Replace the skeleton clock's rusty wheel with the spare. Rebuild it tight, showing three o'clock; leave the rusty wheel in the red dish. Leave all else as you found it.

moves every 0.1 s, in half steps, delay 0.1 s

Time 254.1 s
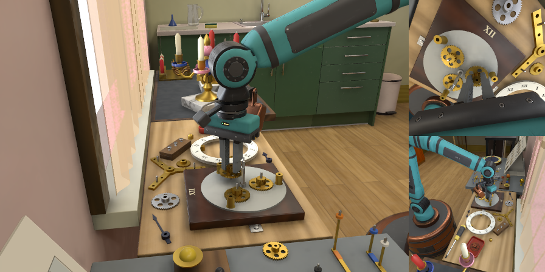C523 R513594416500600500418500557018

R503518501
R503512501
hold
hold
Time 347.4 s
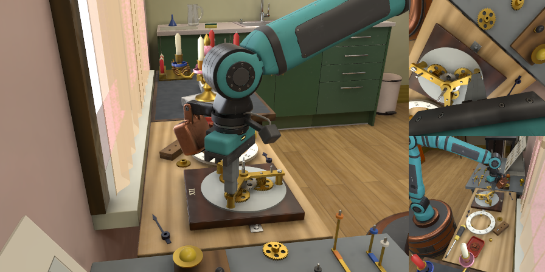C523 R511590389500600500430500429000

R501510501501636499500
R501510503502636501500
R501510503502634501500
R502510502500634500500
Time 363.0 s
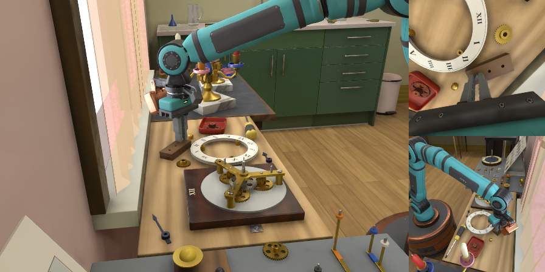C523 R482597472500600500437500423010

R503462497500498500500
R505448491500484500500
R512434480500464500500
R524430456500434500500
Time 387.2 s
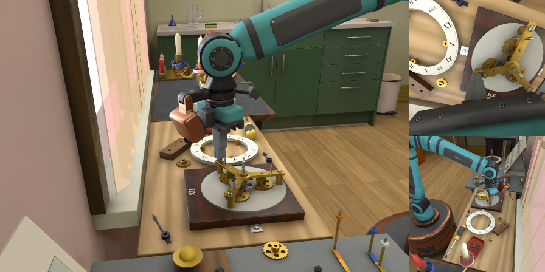C523 R507589424500600500572500431000

R501498502500368500500
R503498501500368500500
R502498501500368500500
R502498502500368500500
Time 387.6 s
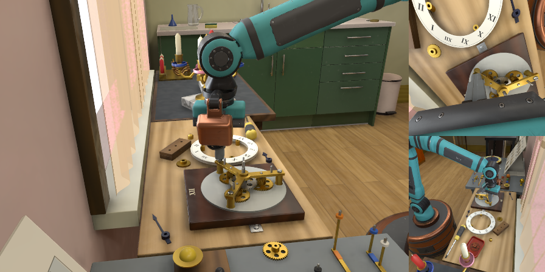C523 R507589424500600500600500495000

R502498500500368500500
R502498501500368500500
R502498501500368500500
R501498501500376500500
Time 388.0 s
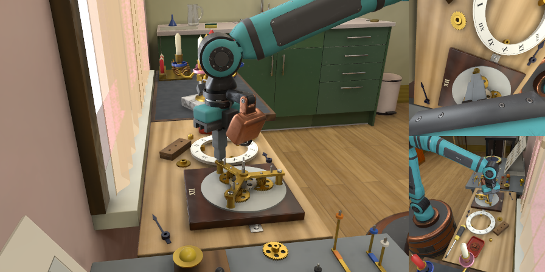C523 R507589424500600500571500570000

R503506501500414500500
R503512501500466500500
R502512499500534500500
R502508500500588500500
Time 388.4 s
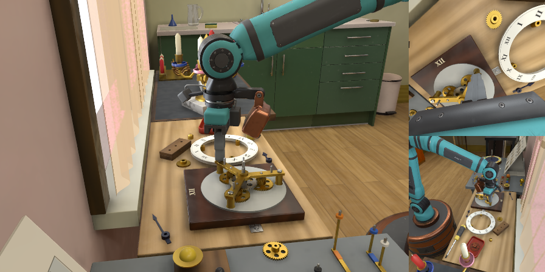C523 R507590424499600500523500597000

R502510501499622498500
R503510501499632498500
R501510502500634500500
R501510501500634500500
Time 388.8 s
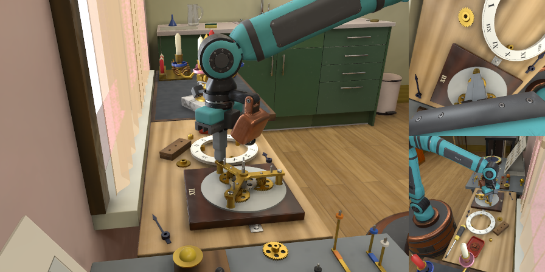C523 R507590424500600500581500559000

R502510501500636500500
R502510501500636500500
R502510502500636500500
R500510502500634500500
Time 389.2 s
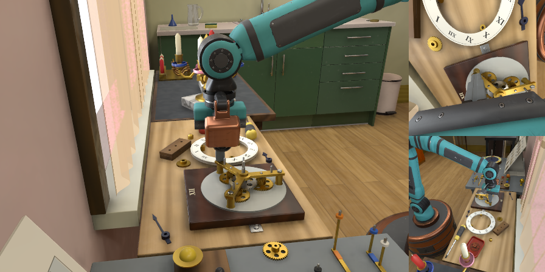C523 R507590424500600500598500480000

R501510502500634500500
R501510502501634502500
R501510502501634502500
R502510501502634501500
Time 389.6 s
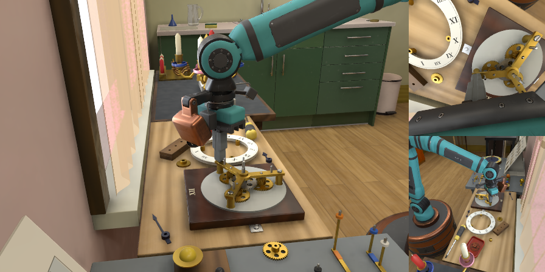C523 R507590424500600500553500415000

R501510503500636500500
R501510502500636500500
R502510502500634500500
R503510504502634500500
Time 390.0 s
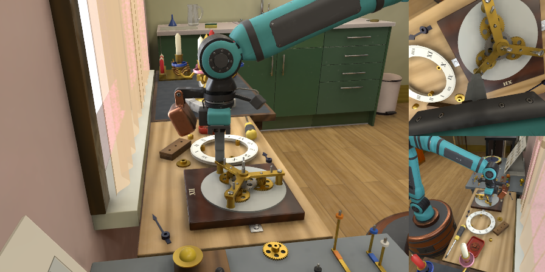C523 R507590424500600499473499404000

R503510503502634499500
R502510503502636499500
R503508503501634499500
R503508502501634498500
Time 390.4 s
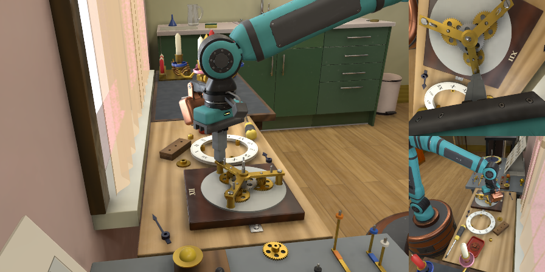C523 R507590424500600500411500454000

R504508501500634500500
R504510503500636500500
R504510502500636500500
R502510501500634498500
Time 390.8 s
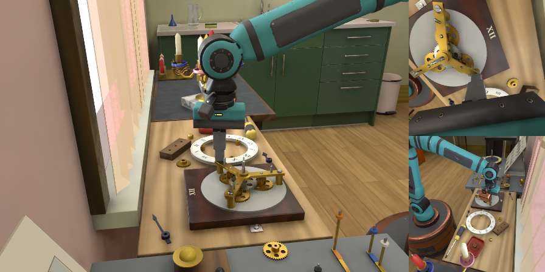C523 R507590424499600500406499534000

R503510501499634498500
R503508500500626497500
R502508501501590498500
hold
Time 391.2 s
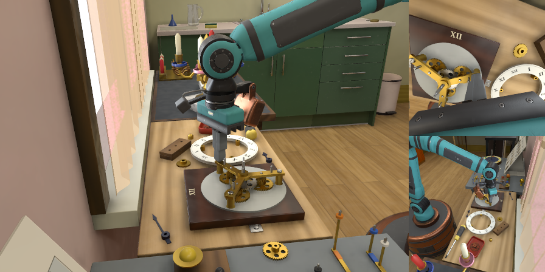C523 R507590424499600500451500587000

R502508501
hold
hold
R502500501
R502490501498494499500
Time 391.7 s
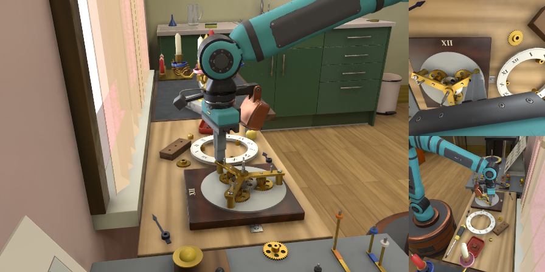C523 R507590424500600500468500595000

R502490501500456500500
R504490501500412500500
R504494502500382500500
R502496501500370500500
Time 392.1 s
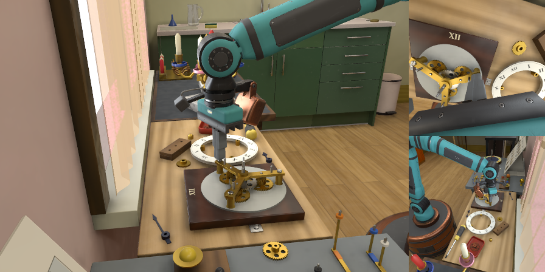C523 R507589424500600500431500573000

R501498501499368501500
R503498500498368501500
R503496501500368500500
R502496500500368500500
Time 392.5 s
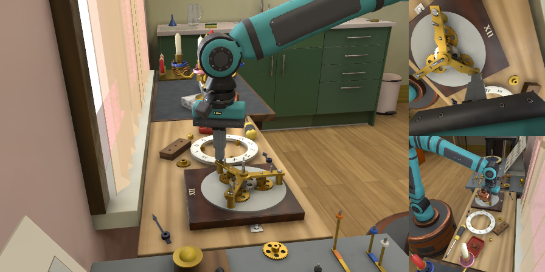C523 R507589424500600500400500510000

R502498500500368500500
R502498500500368502500
R502498501499368502500
R502496501499368502500
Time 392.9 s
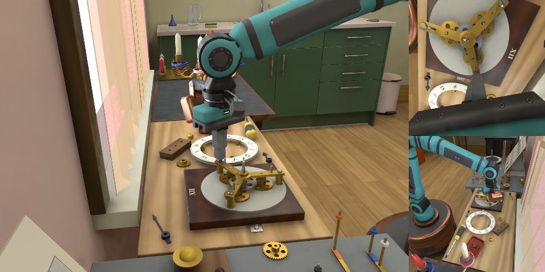C523 R507589424500600500433500426000

R501498501500368500500
R501498502500368500500
R503498501500368500500
R502496502500368500500
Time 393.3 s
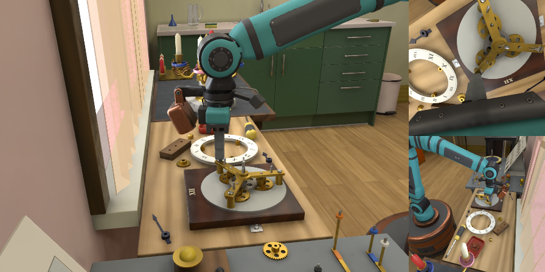C523 R507589424500600500508500400000

R504496502500368500500
R502498501498368499500
R502498501498368499500
R502498501500368500500
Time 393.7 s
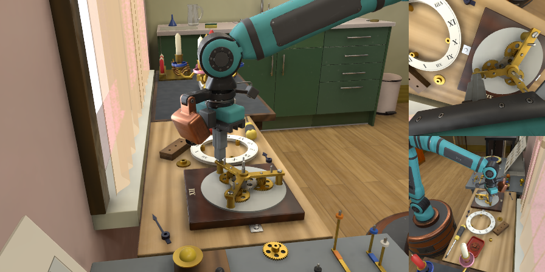C523 R507589424500600500572500431000

R501498502500368500500
R503498501500368500500
R502498501498368501500
R502498502498368500500
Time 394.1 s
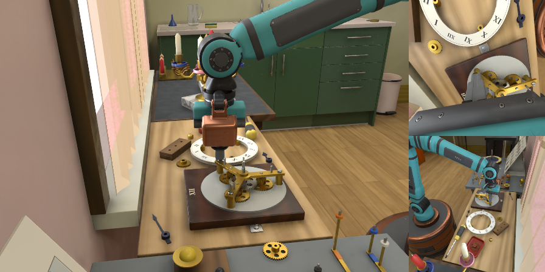C523 R507589424500600500599500516000

R502496500500368500500
R502498501500368500500
R503498499500368500500
R501498501500376500500
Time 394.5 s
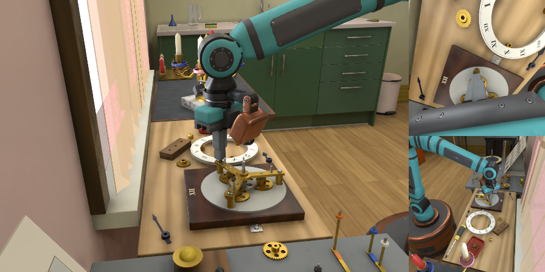C523 R507589424500600500556500583000

R501506502500414500500
R503512501500464500500
R502512501500534500500
R502508500502588500500
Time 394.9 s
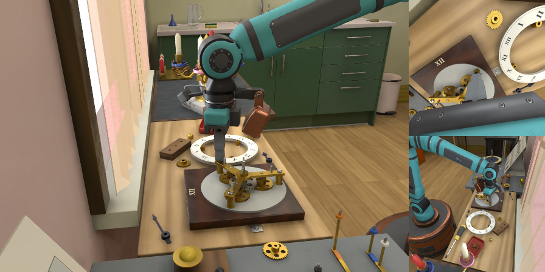C523 R507590424500600500523501597000

R502510499502622499500
R503510501500632500500
R503510500498636501500
R501508501497636500500
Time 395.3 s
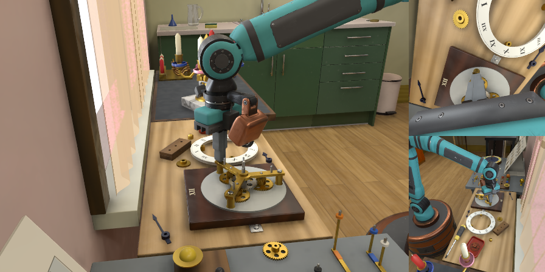C523 R507590424500600501581500559000

R502508501498636499500
R502510501500634500500
R502510500500634500500
R500510502500634500500
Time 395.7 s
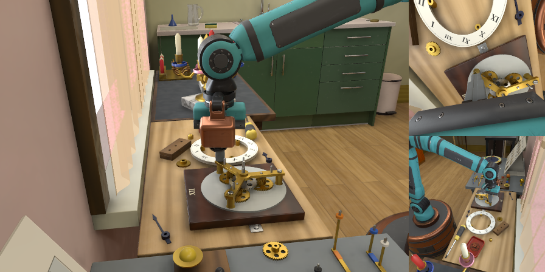C523 R507590424500600500596500471000

R501510502500634500500
R501508502500634500500
R501510502501634502500
R502510501502636501500
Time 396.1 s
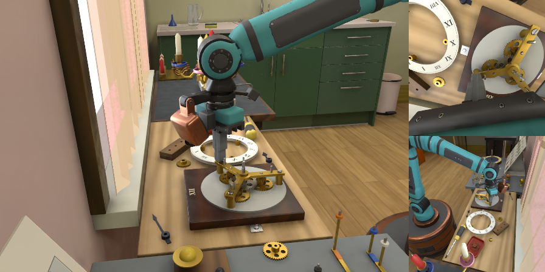C523 R507590424500600499544499410000

R501510503502636501500
R501510502500636500500
R502510502500634500500
R503508504500634500500
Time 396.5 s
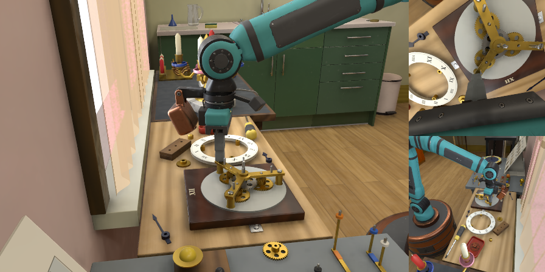C523 R507590424500600499463499407000

R503510503502634499500
R502510503502634499500
R503508503501634499500
R503508502501634498500
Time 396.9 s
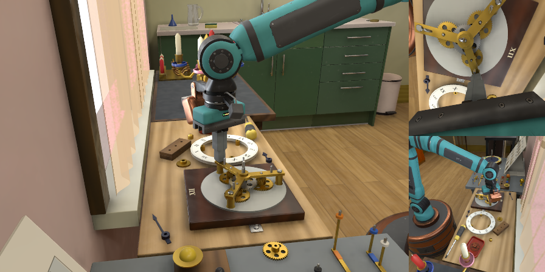C523 R507590424500600499407499463000

R503508503501636498500
R504508503500636498500
R504510502500634500500
R502510501502634500500
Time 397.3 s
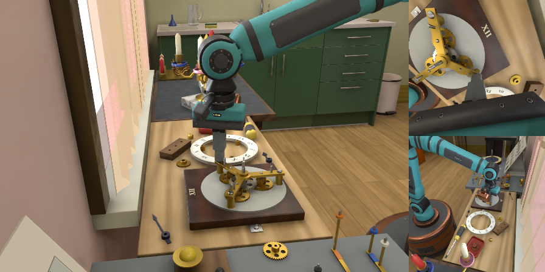C523 R507590424499600499410500543000

R503508501501634497500
R504508502500628497500
R504508501498590499500
hold
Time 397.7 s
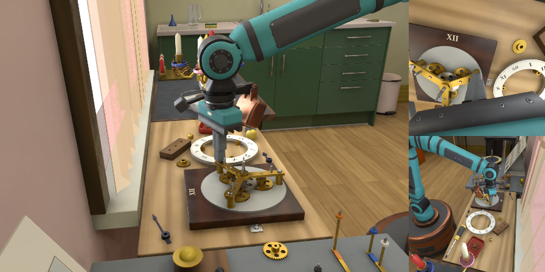C523 R507590424500600500463500593000

hold
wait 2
R502500501
R502490501
R502478501
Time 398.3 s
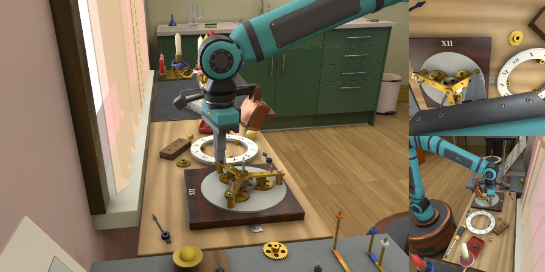C523 R507590424500600500468500595000

R505468504500500500500
R515466526500486500500
R525470553500470500540
R538478584500454500540
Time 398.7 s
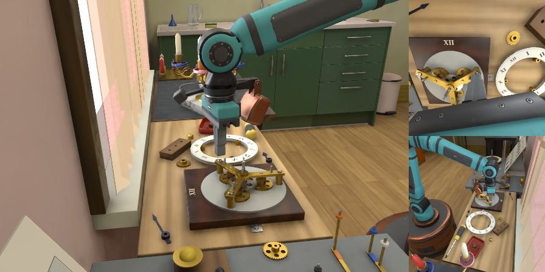C523 R508586425500600500466500594000

R546486602500446500540
R551494614500440500520
R556496618502436501500
R557498620502434501500
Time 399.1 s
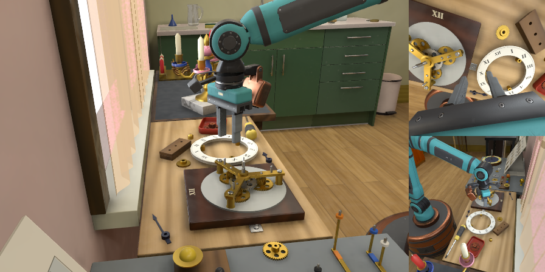C523 R516584444500600499435501576043

R555498622501434501500
R553498621500436500500
R553498619502438499500
R551500609502442499500
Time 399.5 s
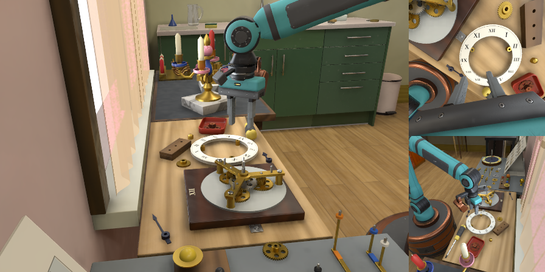C523 R525584466500600499410500544043

R547504600503446501500
R537510583503454501500
R530516565502462500500
R519520542502474500500
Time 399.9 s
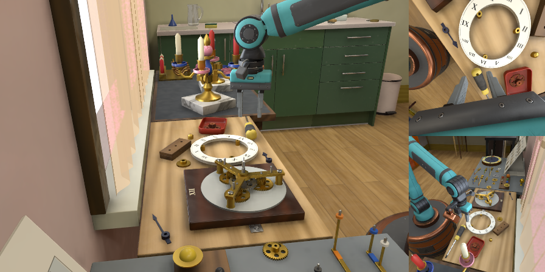C523 R533585483500600499401500513043

R512520523502484500500
R507514510502492500500
hold
hold
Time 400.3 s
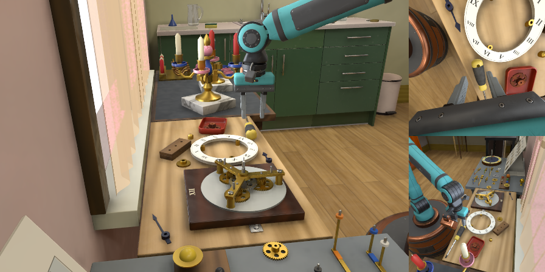C523 R535588487500600500400500503043

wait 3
R500498498
R500498496
hold
hold
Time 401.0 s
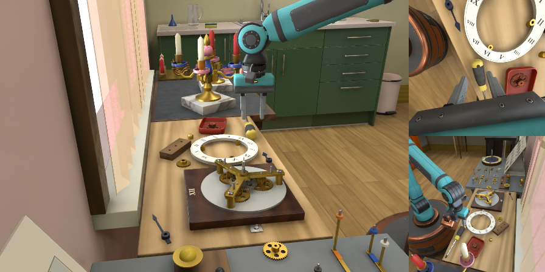C523 R535589487500600500400500503043

hold
R498498502500502500500
R494500502
R496516502500504500500
R498534500
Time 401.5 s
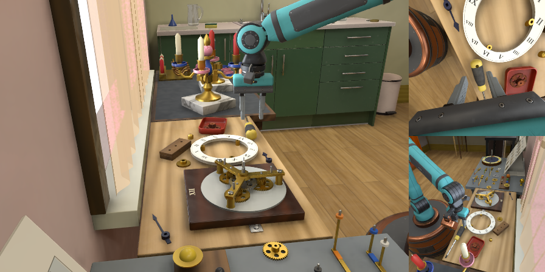C523 R534589487500600500400500503043

R502546500
R502550500
R502550500
R502548500
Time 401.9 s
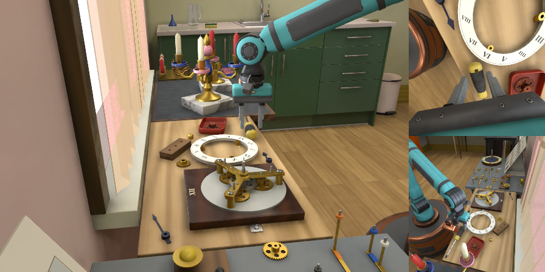C523 R534597487500600500400500505043

R502536498
R500518498
hold
R502500500
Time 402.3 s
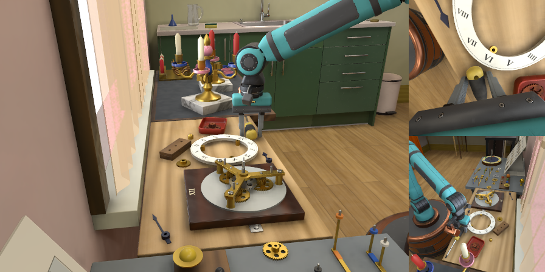C523 R534604487500600500400500504043

hold
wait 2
R502496498500500502497
hold
R502498500500500500497
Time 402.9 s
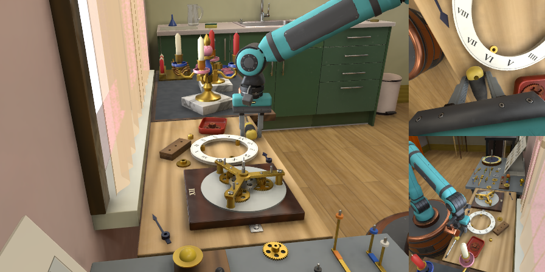C523 R534604487500600500400500504040

R500498500
R500498500500500500497
hold
R502498498500500500497
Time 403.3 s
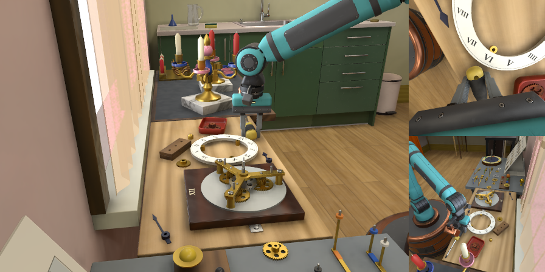C523 R534604487500600500400500504034

hold
hold
hold
R500458498486492501500
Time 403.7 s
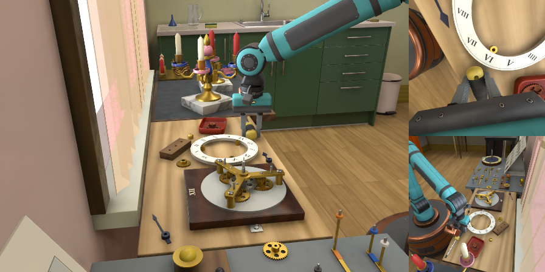C523 R534604487500600500400500505033

R500420496474478501500
R498396494464448497500
R498402490464418494500
R493420487467396489500
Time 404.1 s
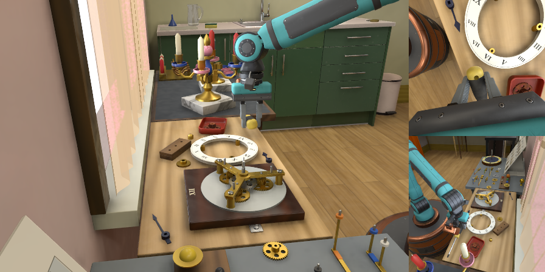C523 R534591486503599485401500485033

R494434488471386485500
R495446487474384480500
R495454485478382476500
R495462482485380478500
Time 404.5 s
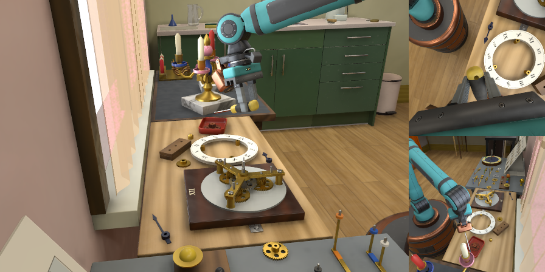C523 R532579484526594477434500425033

R494472482493378483500
R494480478499378487500
R492486475502378491500
R490480472503378488500
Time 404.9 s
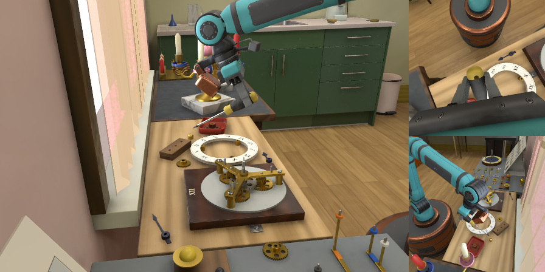C523 R531575481545589502504500400033

R490470470508380483500
R491454470520390473500
R492440470529398468500
R491436470539402468500
